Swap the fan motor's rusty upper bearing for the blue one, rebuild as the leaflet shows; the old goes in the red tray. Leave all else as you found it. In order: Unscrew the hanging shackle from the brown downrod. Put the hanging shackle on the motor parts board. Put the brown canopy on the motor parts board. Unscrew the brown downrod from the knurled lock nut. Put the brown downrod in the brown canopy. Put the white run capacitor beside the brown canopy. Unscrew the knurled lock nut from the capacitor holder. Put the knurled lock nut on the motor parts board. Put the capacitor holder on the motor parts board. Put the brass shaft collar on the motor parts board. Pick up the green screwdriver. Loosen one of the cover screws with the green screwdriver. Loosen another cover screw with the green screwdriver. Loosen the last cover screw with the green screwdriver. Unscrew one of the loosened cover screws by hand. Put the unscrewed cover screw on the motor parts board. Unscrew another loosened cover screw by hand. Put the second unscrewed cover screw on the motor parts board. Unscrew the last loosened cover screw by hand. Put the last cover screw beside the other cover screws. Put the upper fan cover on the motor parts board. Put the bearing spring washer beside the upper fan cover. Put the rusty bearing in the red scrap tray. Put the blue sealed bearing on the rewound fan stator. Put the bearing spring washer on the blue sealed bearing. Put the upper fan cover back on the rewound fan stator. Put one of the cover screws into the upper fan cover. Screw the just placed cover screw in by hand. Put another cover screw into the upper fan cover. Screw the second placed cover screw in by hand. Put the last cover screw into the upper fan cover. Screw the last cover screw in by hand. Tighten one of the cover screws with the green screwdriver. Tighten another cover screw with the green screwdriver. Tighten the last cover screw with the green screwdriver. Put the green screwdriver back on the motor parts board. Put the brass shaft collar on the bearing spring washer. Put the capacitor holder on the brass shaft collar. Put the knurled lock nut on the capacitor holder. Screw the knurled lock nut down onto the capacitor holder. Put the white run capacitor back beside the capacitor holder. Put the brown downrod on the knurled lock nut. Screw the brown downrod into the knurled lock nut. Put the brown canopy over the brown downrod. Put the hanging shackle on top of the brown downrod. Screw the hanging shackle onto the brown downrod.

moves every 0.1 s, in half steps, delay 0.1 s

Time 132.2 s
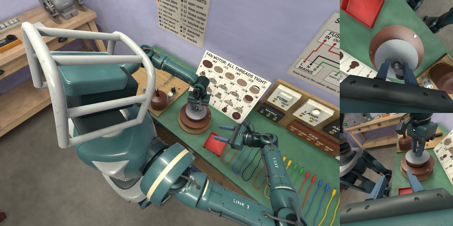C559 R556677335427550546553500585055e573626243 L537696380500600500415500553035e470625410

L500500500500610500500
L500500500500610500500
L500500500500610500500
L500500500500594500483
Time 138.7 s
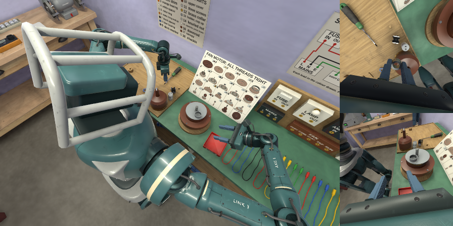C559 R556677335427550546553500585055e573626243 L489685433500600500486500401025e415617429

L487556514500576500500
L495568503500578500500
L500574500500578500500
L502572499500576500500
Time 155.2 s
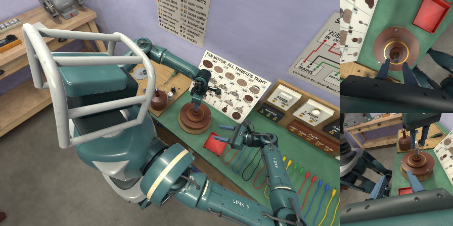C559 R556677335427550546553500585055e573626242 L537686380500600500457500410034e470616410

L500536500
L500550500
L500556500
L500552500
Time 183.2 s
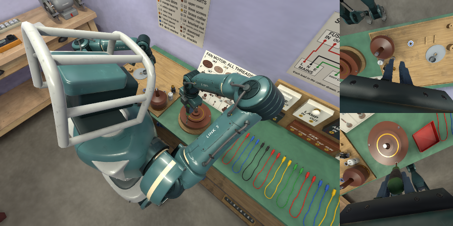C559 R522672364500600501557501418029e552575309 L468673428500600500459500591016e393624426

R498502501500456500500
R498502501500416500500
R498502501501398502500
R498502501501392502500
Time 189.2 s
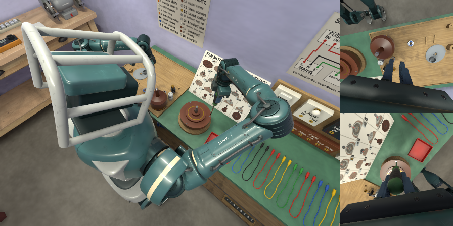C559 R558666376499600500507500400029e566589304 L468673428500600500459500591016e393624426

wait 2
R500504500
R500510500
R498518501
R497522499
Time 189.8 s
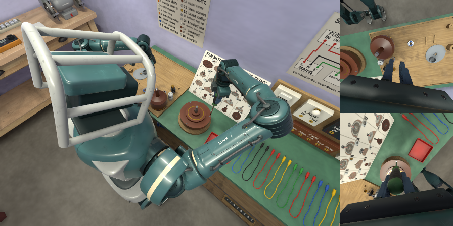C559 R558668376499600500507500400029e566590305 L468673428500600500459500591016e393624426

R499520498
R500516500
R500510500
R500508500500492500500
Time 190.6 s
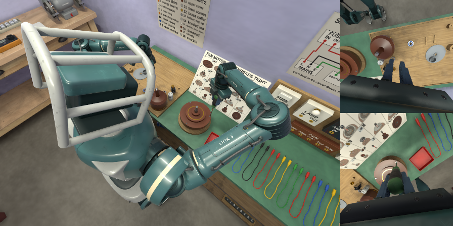C559 R558672376500600501555500417029e568595305 L468673428500600500459500591016e393624426

R498506501501392502500e508518498
R498504501501392502500
R497504499501394502500
R497504499499394503500
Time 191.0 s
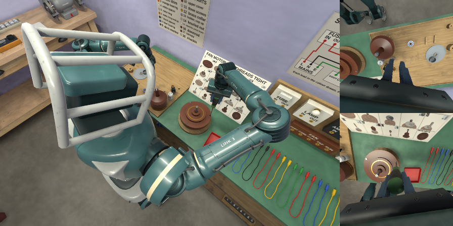C559 R558672376500600501600500491029e570598304 L468673428500600500459500591016e393625426

R497504499499392503500
R497504499499392503500e506516499
R498504496501392502500
R498504496501392502500
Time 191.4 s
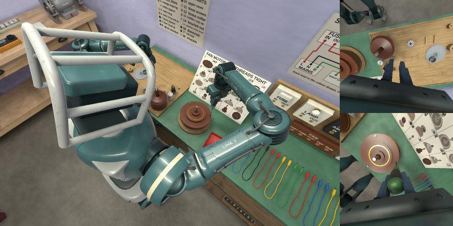C559 R558672376500600501576499565029e571602303 L468673428500600500459500591016e393624426

R499504498499392503500
R499504498498394501500e503510501
R499504498498392501500
R498504496500392500500
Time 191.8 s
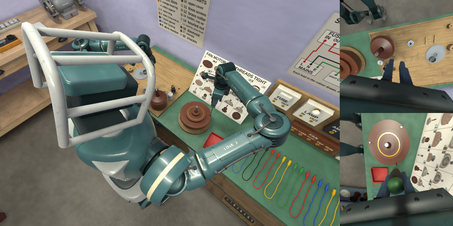C559 R557672376500600501507499600029e572604303 L468673428500600500459500591016e393624426

R501504497499394503500
R501504497499400503500
R501506497498434501500
R499506498
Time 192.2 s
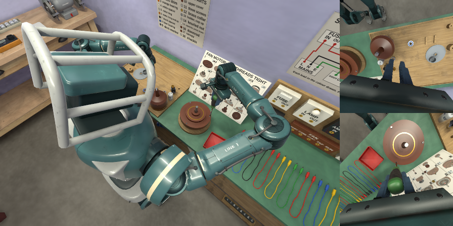C559 R558672375500600501453499588029e573607302 L468673428500600500459500591016e393624426

hold
hold
R499496498 L515508494
R499488498 L531516486500502500500
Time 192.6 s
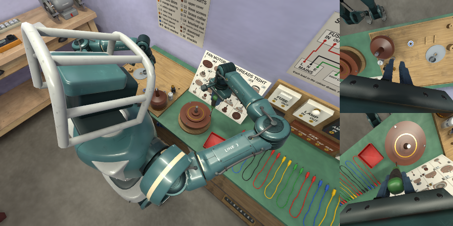C559 R557671375500600501451499587029e573607302 L470675427500600500459500591016e394625426

R499476498 L555526475500504500500
R503472496e497480495 L573534468500506500500
R513480482500510500500 L581540464500508500500
R524490465500522500500 L584542462500506500500
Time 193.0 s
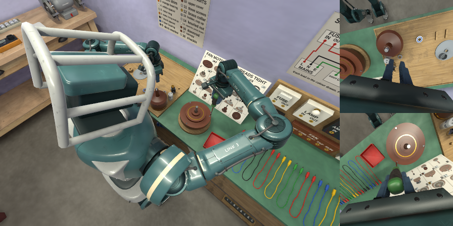C559 R559667373500600500456500590029e573604300 L486682420500600500463500593016e409628429

R541496440500536500500 L584540462500506500500e588514503
R554496422500546500500 L586540461500508500500
R560498412500552500500 L585540464501506497500
R560496412500552500500 L584540462501506497500
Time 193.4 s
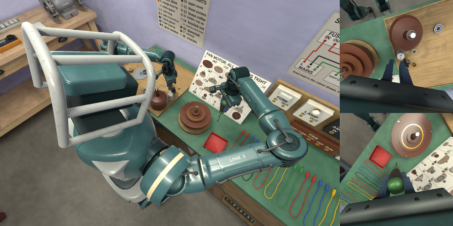C559 R569666358500600501484499599029e577604284 L502690413499600500467500594016e429631429

R558496413500552500500 L584540462500506500500
R558496413500552500500e499504412 L584540462500506500500
R558498413498552501500 L584542462501508497500
R556496414498552501500 L579538465501508497500
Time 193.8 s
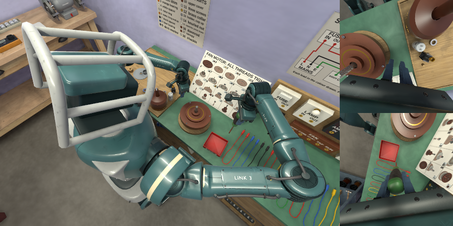C559 R583666337499600501528499596029e578606264 L523700404500600500473500596016e448637423

R556496414499552498500 L561528474
R558496413499552498500 L541520483500502500500
R557496415498552501500 L519510492
R559496414498552501500
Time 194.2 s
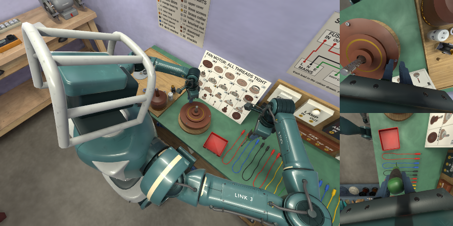C559 R594665321500600501559499581029e575611248 L530703401499600500474500597016e458639417

R558496413499552498500
R558496413499552498500
R559496414500550500500
R554498419500548500500
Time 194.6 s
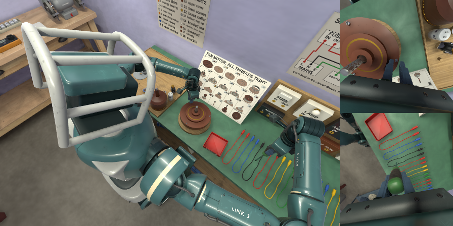C559 R607664302500600501585499553029e570616237 L530703401499600500474500597016e458639417

R543498436499538498500
R528498458497524499500
R512498480498512501500
R503500494500504500500
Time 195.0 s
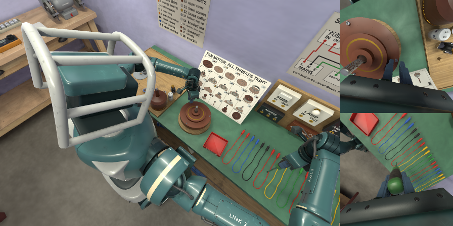C559 R614664292500600500594500534029e568619233 L530703401499600500474500597016e457639417

hold
hold
hold
L500506500
L503514501
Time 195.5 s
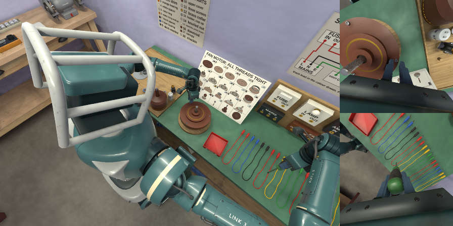C559 R614664292500600501594499534029e568619233 L530704401500600500474500597016e457639417

L503522501
L500524500
L499518498
L500510500
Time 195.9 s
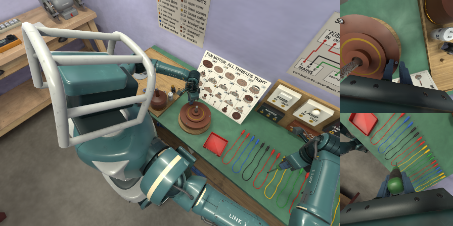C559 R614664292500600501594500534029e568619233 L530708401499600500474500597016e458641417

L500506500
L500502500
hold
L500500500500500500490
L500500500
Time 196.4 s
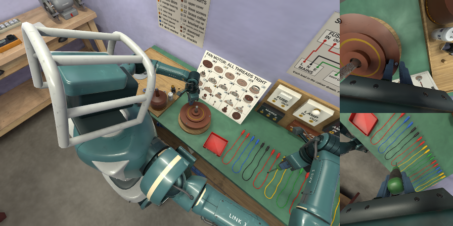C559 R614664292500600501594500534029e568619233 L530709401499600500474500597016e458642417

hold
hold
L500500500500494500500
L500500500500454500497
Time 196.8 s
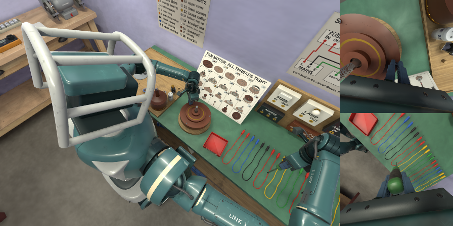C559 R614664292500600501594500534029e568619233 L530709401499600500473500596008e458642417

L500500500500412500500
L500500500500392500500
L500500500500386500500
L500500500500386500500
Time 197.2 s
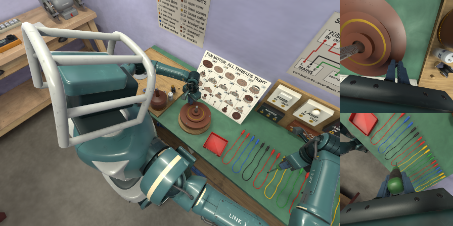C559 R614664292500600501594499534029e568619233 L530709401500600499415500553007e457644416

L500500500500388500500
L500500500501388502500
L500500500501386502500
L500500500500386500500
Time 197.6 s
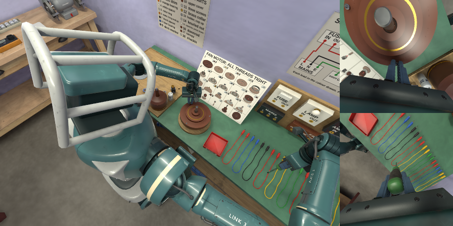C559 R614664292500600501594499534029e568619233 L530709401499600500401499484007e457646416

L502500499502386499500
L502500499500388500500
L502500499500388500500
L503500501500388500500
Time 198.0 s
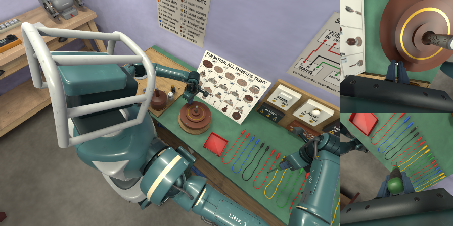C559 R614664292500600501594499534029e568619233 L530709401499600499446499416007e457648415

L503500501502388499500
L503500501502388499500
L503500501500386500500
L503500501499386498500
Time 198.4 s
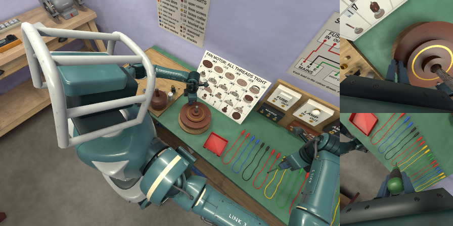C559 R614664292500600501594499534029e568619233 L530709401499600499536500407007e457651414

L503500501502386499500
L501500502502388499500
L501500502502388499500
L501500502500388500500
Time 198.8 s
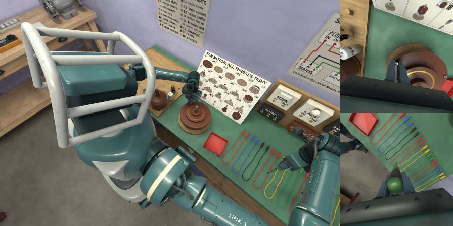C559 R614664292500600501594500534029e568619233 L530709401499600500594501465007e456654413

L501500502500388500500
L501500502500388500500
L501500502502386499500e499528485
L501500502500388500500
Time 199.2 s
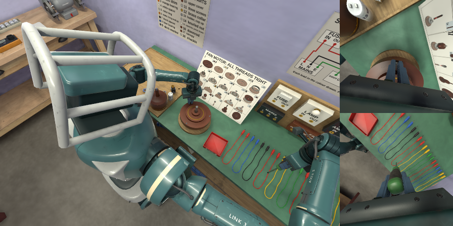C559 R614664292500600501594500534029e568619233 L530709401499600500589501545007e456659411

L501500502500394500500
L501502502500436500500
L501502502500476500500
hold
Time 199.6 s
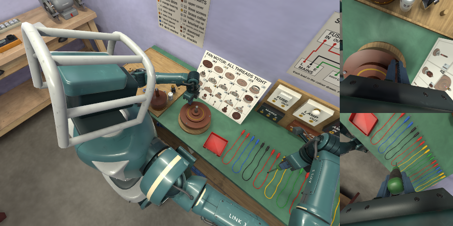C559 R614664292500600501594499534029e568619233 L530709401499600499556501583007e456662409

hold
L501502502500548500509
L501502502500594500500
L500502500500612500500
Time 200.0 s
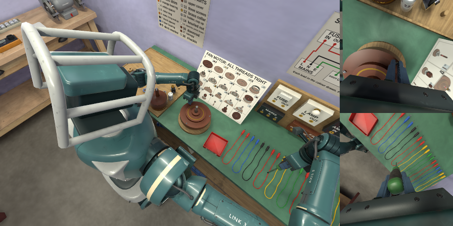C559 R614664292500600501594500534029e568619233 L530709401499600499579501561016e456660410

R500498500 L499500498500616500500
L499498498500612500500
L500498500499614498500
L500500500499614498500
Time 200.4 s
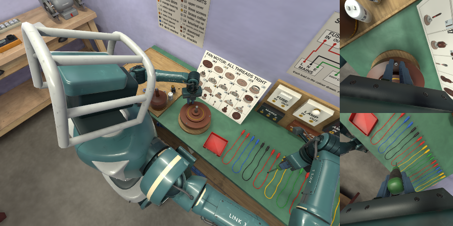C559 R614664292500600501594500534029e568619233 L530709401499600499598501481016e456655412

L500500500500612500500
L500500500500612500500
L500500500500612500500
L498500501500612500500
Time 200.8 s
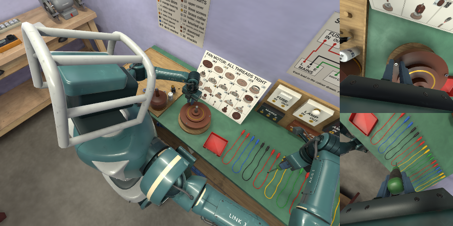C559 R614664292500600501594499534029e568619233 L530709401499600500551500414016e456651414

L500500500499612498500
L500500500500614500500
L500500500500614500500
L500500500500610500500
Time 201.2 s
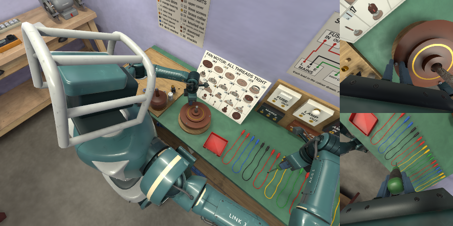C559 R614664292500600501594499534029e568619233 L530709401500600500482500402016e457648415

L500500500500612500500
L500498500500612500500
L500500500498614501500
L500500500498614501500
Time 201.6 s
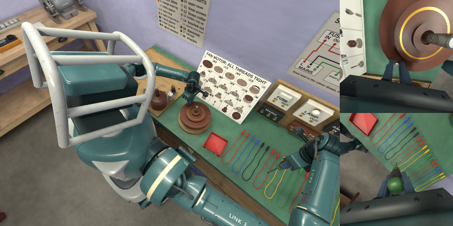C559 R614664292500600501594499534029e568619233 L530709401499600500410499457016e457645416

L500500500500610500500
L500500500500612500500
L500500500500612500500
L500498500499612498500
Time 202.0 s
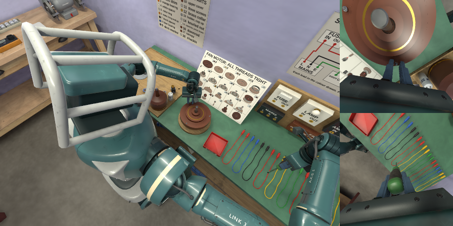C559 R614664292500600501594499534029e568619233 L530709401499600500404499528016e458643416

L500500500500614500500
L500500500500612500500
L500500500500598500490
L500500500500518500500
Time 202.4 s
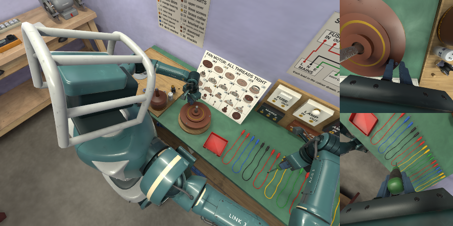C559 R614664292500600501594500534029e568619233 L530709401500600500463500593015e458641417

L500500500500436500500
L500500500500396500500
L500500500500388500500e498516496
L500500500500386500497
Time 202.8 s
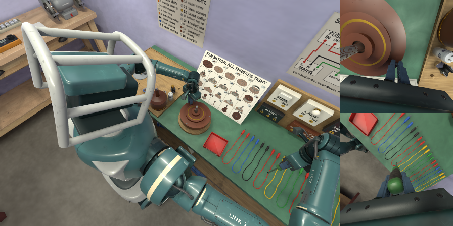C559 R614664292500600501594499534029e568619233 L530709401500600500422500563008e458643416

L500500500500386500500
L500500500500386500500
L500500500500386500500
L502500499500388500500
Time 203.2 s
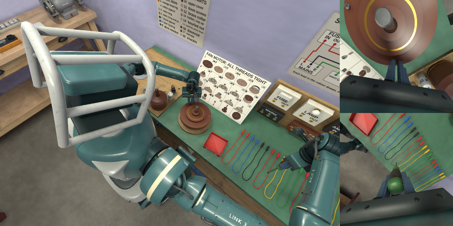C559 R614664292500600501594500534029e568618233 L530709401499600500404499473007e457645416

L502500499500388500500
L502500499500388500500
L502500499500388500500
L503500501500386500500
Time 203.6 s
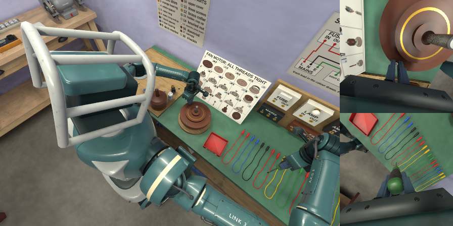C559 R614664292500600501594499534029e568618233 L530709401499600500446499416007e457647415

L503500501502388499500
L503500501502388499500
L503500501501388497500
L503500501499386498500
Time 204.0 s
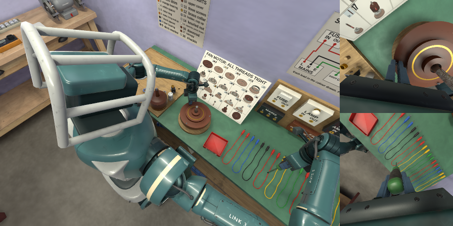C559 R614664292500600501594499534029e568618233 L530709401499600500536500407007e456650414

L503500501500386500500
L503500501500388500500
L503500501502388499500
L501500502502388499500
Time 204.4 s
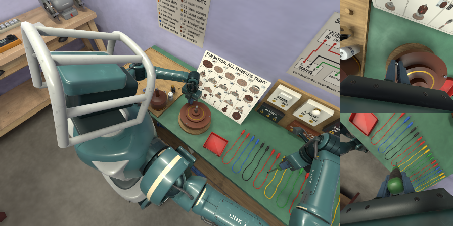C559 R614664292500600501594499534029e568618233 L530709401499600499589500455007e456654413

L501500502500388500500
L501500502500388500500e500526487
L501500502500386500500
L501500502502386499500
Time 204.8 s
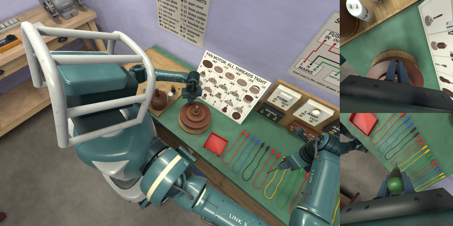C559 R614664292500600501594500534029e568618233 L530709401499600499589501545007e456659411

L501500502502402499509
L501500502500482500500
L500500500500564500500
L500500500500604500500
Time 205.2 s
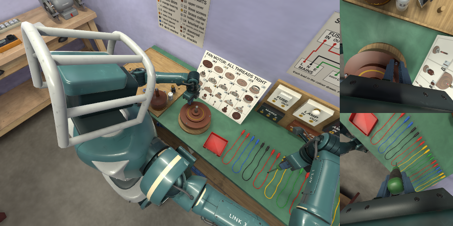C559 R614664292500600501594500534029e568618233 L530709401500600500574501567016e456659410

L500500500500612500500
L500500500500614500500
L500500500500614500500
L500500500500612500500
